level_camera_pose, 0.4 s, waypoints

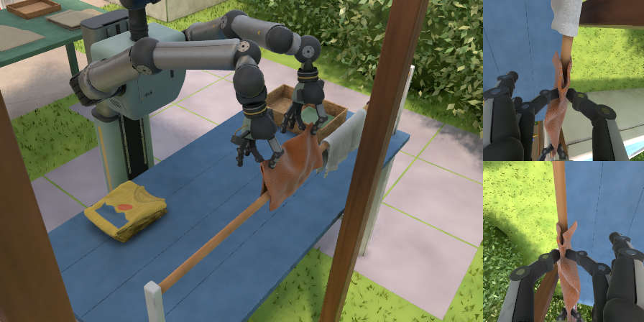R 91 737 955, 25 96 -10, -76 26 59, 4, tips 0 -13 143, 23 78 145, 0 9 144, -23 87 141. L 225 740 1121, 12 96 -27, 78 -26 -56, 3, tips 0 12 143, 23 -77 145, 0 -9 145, -23 -77 145. Base. Camera 1908, 2 61 79, 100 -3 0
R523684489525596490424526559004t500500500i500500500m500500500r500500500 L556685530512596473578474444003t500500500i500500500m500500500r500500500 B500500500

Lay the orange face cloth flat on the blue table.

R512671495523597491423524560000t500505498m500492497 L545672537511596475579476443001t500494498m500508497
